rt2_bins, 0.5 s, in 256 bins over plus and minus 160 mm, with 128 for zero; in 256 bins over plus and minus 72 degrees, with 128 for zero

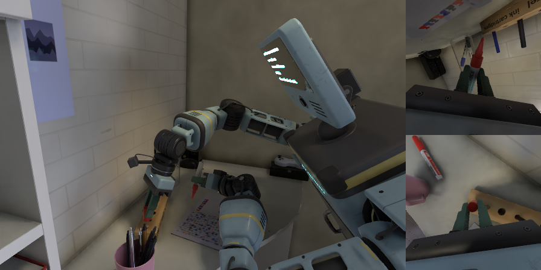R 639 21 91, 28 20 -94, 57 -82 0, 19. L 516 -161 108, 77 -60 -21, 61 61 51, 17. Base. Camera 438 605 496, 8 -96 -27, -100 -9 3

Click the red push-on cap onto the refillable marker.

0 123 150 190 128 128 128 254 158 174 135 206 74 107 238 128 128 128
